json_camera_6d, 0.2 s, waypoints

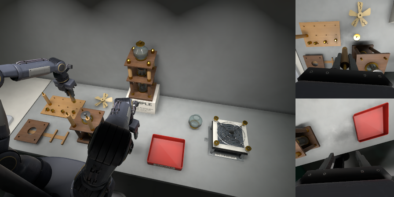R -95 175 948, 2 64 77, 91 30 -28, 70. L -461 -24 1142, 2 64 77, 95 24 -22, 21. Base. Camera 1887, -2 -64 -77
{"right": {"position": [-0.095, 0.175, 0.948], "rotation": [0.407, -0.706, 0.580, 0.913, 0.298, -0.277], "gripper": 0.070}, "left": {"position": [-0.461, -0.024, 1.142], "rotation": [0.324, -0.728, 0.604, 0.946, 0.239, -0.219], "gripper": 0.021}, "base": [0.000, 0.000, 0.000]}

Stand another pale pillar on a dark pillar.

{"right": {"position": [-0.095, 0.175, 0.948], "rotation": [0.405, -0.707, 0.580, 0.914, 0.296, -0.277], "gripper": 0.070}, "left": {"position": [-0.372, -0.021, 1.084], "rotation": [0.506, -0.667, 0.547, 0.862, 0.376, -0.340], "gripper": 0.000}, "base": [0.000, 0.000, 0.000]}
